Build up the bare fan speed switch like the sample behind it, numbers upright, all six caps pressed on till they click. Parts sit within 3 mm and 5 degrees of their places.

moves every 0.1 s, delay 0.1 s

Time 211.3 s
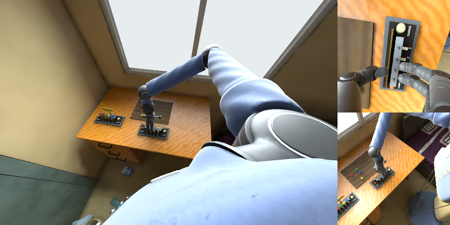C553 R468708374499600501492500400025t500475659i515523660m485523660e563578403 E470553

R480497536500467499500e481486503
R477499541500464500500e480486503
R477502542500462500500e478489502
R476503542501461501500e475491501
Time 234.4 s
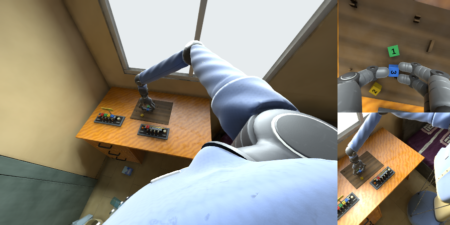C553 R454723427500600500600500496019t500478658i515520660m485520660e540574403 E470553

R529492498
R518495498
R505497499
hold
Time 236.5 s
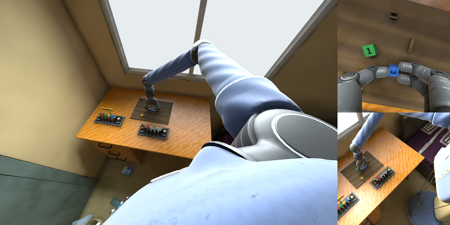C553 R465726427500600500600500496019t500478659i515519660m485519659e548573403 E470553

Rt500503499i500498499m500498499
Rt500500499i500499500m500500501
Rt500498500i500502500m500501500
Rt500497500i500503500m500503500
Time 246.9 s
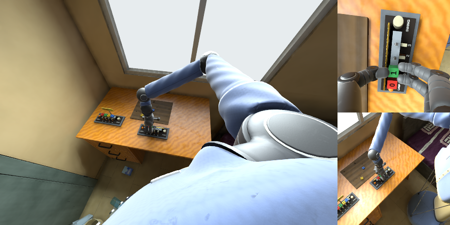C553 R466714372500600499486499401018t500479656i515519658m485519658e561586402 E470553

R500496499
R500495499
R500495498
R500495498
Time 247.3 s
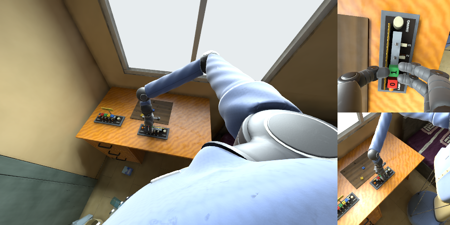C553 R467713371500600499485499401017t500480658i515519660m485519659e562586401 E470553

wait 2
Rt500512493i500489494m500489495
Rt500504498i500496498m500496498
Rt500499500i500501500m500501500
Rt500498500i500502500m500502500
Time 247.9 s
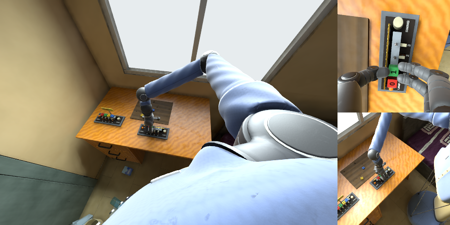C553 R467712371500600500486500401018t500479658i515519660m485519660e562586401 E470553

Rt500497500i500503500m500503500
Ri500503500
Rt500498500
Rm500501500
hold
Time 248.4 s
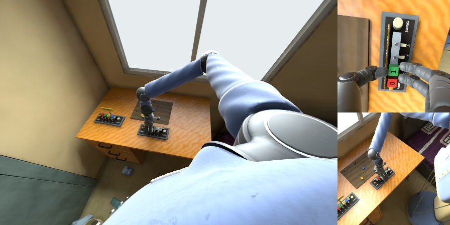C553 R467712371500600499485499401025t500475658i515523660m485523660e562585401 E470553

R499495499
R499490499
R498487501500498500500
R496486505500495500500t500498500i500502500m500502500
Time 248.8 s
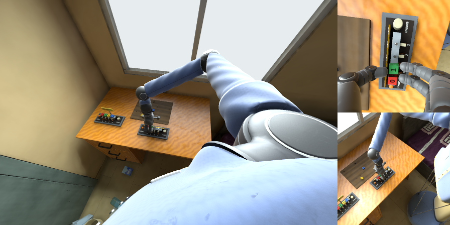C553 R467710371500600499486499401025t500475658i515523661m485523660e562584401 E470553

R490488514500489499500e492488503
R483492523500482499500t500499500e485488503
R476497532500475500500e482489503
R472501539501471501500e479492502
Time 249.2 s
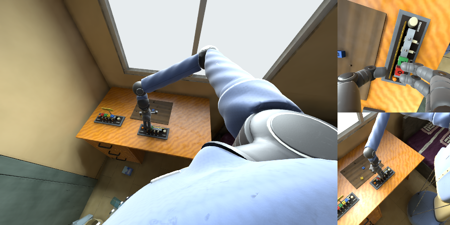C553 R461706379501600499508499400029t500474658i515525661m485525660e558580403 E470553

R471506541501469501500e475494501
R472511541501469500500e471496500
R472514540501470500500e469499499
R474515537501471501500e470501498
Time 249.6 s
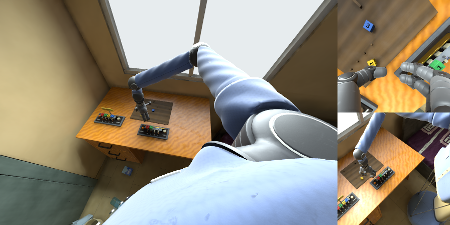C553 R449710398501600499552499415029t500474658i515525661m485525660e546576403 E470553

R479515530501476501500
R484512522501483501500
R491508512501490501500
R496504505502495501500
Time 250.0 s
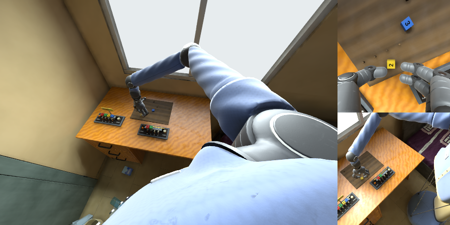C553 R440716410500600499577499436029t500474658i515525661m485525660e535576402 E470553

R498501500
hold
R500499499
hold
hold
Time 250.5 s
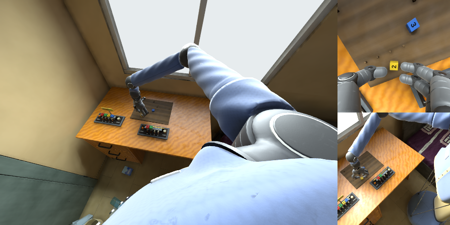C553 R440717411499600500578501438029t500474658i515525661m485525660e534577402 E470553

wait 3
R500502498
R500506498499499499500
R500510499
R500511499
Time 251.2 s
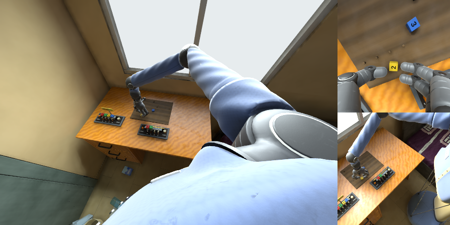C553 R440719411500600500579500438029t500474658i515525661m485525660e533578401 E470553

R500511499
R500508499
R500505499
R500502499
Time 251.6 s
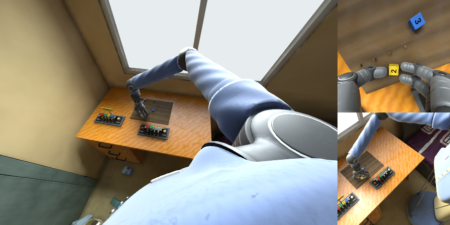C553 R440724411500600499579499438029t500474658i515525661m485525660e531581400 E470553

R500500498
hold
Rt500506500i500494499m500495499
Rm500495499
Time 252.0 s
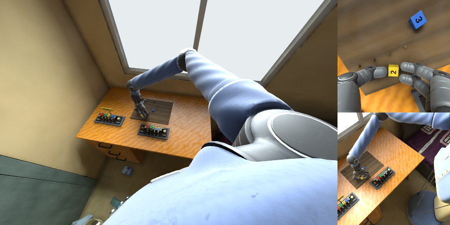C553 R440725411500600499579499438029t500474658i515525661m485525660e531582400 E470553

Rm500495500
Rt500498500i500499500m500499500
Rt500500499i500499499
Rt500503498i500497499m500498499
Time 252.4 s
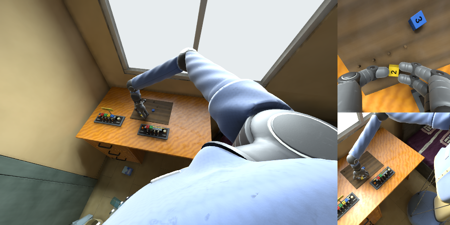C553 R440725411500600499579499438021t500478659i515521660m485521660e531582400 E470553

Rt500505497i500496498m500496498
hold
Rt500505498i500495498m500495498
hold
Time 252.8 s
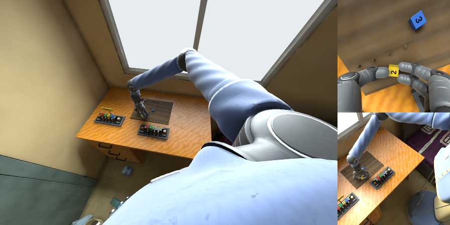C553 R440725411500600499579499438019t500478657i515520659m485520659e531582400 E470553

hold
Rt500505498i500496499
hold
R500497499
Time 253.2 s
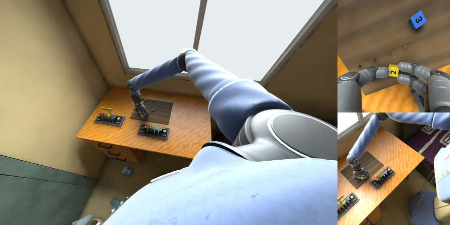C553 R440725411500600499579499438018t500478658i515519659m485519659e531582400 E470553

R500494499
R501489498500501500500
R502483495500503500500
R508479489500508500500
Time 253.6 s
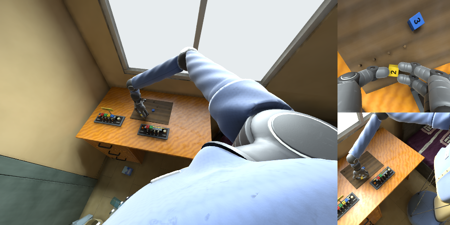C553 R440723411500600499578499438018t500479658i515519660m485519659e532581401 E470553

R517476478500515500500
R525475468500522500500e531494504
R532475461499528499500e535495503
R535477456499531499500e538501501
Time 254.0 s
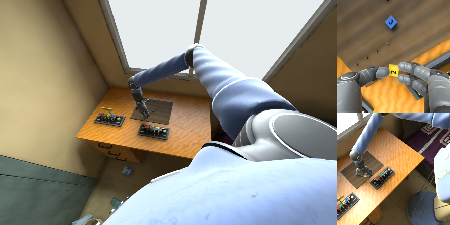C553 R447713402500600500563500422018t500479658i515519660m485519659e543577402 E470553

R537481454499533499500e539502500
R536486455499533499500
R534491457499531499500
R530497462499527499500
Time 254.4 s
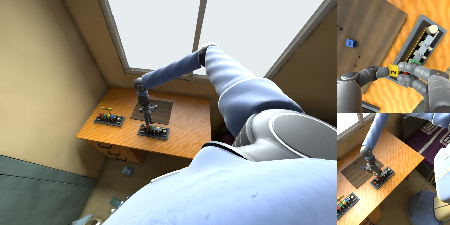C553 R463705384500600500519500402018t500479658i515519660m485519659e560577403 E470553

R523502470499521499500
R515505479499514498500
R509507488499508499500
R503507494
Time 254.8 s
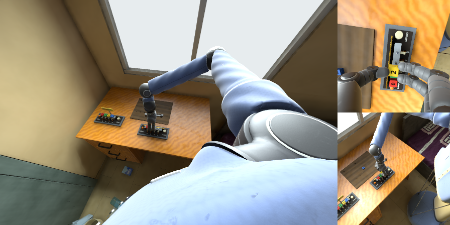C553 R473705371500600499486499401018t500479658i515519660m485519659e568581402 E470553

R501504498
R500501499500500499500
hold
hold
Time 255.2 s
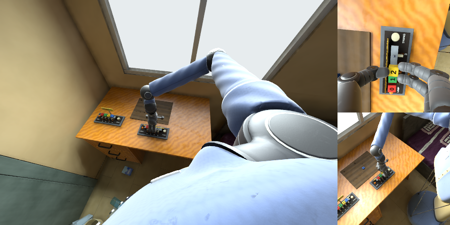C553 R475708370501600499483499401018t500479658i515519660m485519659e569583401 E470553

hold
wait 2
R499501498501499500500
R499504498501498499500
R500504499501499499500
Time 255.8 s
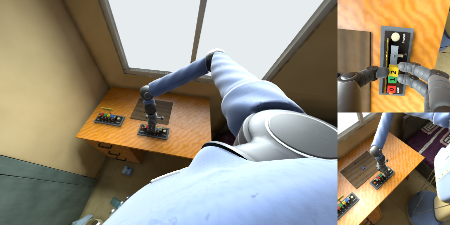C553 R474709370501600499484500401018t500479658i515519660m485519659e568583401 E470553

R500502499e500499500
R500502498
R500502499
R500502499
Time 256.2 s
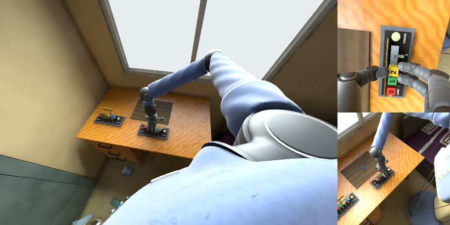C553 R475711370502600500484500401018t500479658i515519660m485519659e567584401 E470553

R500502499
hold
hold
R499499498
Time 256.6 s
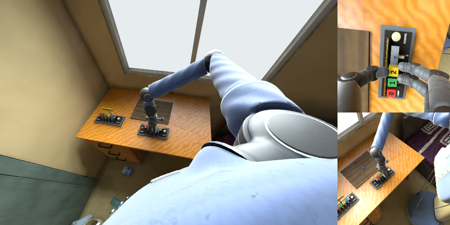C553 R475712370502600500484500401018t500479658i515519660m485519659e567584401 E470553

hold
hold
hold
R500501499t500510496i500491496m500492497
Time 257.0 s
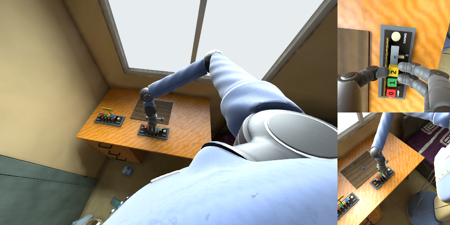C553 R475712370502600500484500401018t500479658i515519660m485519659e567584401 E470553

R500503499t500515493i500487494m500488495
R500505499t500516492i500486493m500487494
R500507498m500487494
R500509498t500516492
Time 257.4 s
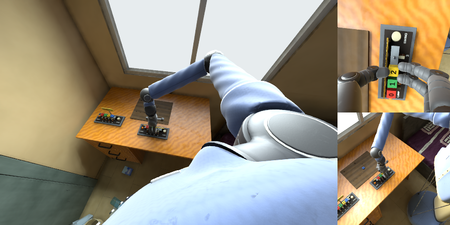C553 R475713370502600500484500401017t500479657i515519659m485519659e567585401 E470553

R500511498t500516492
R500512498
R500512498
R500509498
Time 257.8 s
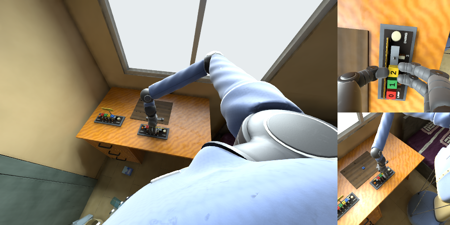C553 R474714371502600500484501401018t500479656i515519658m485519658e566586401 E470553

R500504498
R500500498
R500496498
R500495498
R499495498
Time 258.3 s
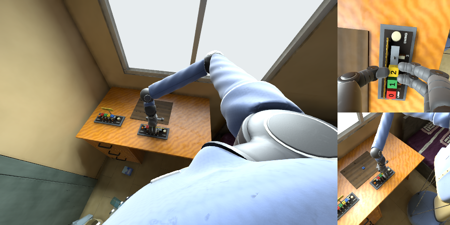C553 R475713370502600500484500401017t500479658i515519660m485519659e567585401 E470553

hold
hold
Rt500513493i500489494m500490495
Rt500504498i500496499m500496499
Rt500499500i500501500m500501500
